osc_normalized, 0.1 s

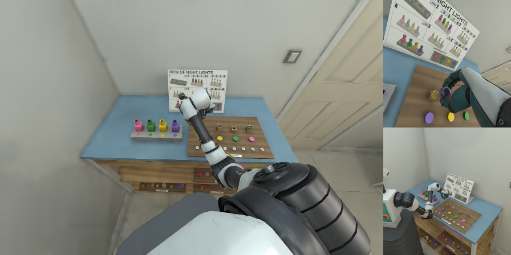R 486 -384 157, 0 1 -100, 58 -81 0, 23, tips 15 28 124, 24 66 126, 7 66 126, -10 43 56, -22 42 51. Base. Head -32 49. Camera 59 -45 680, 56 -34 -76, -52 -85 0

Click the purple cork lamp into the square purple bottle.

[0.070, 0.127, 0.028, 0.003, -0.001, 0.021, 0.84, 0.000, -0.007, 0.003, 0.000, 0.000, 0.000, 0.000, 0.000, 0.000, 0.000, 0.000, 0.000, 0.000, 0.000, 0.000, 0.000, 0.000, 0.000, 0.000, 0.000]
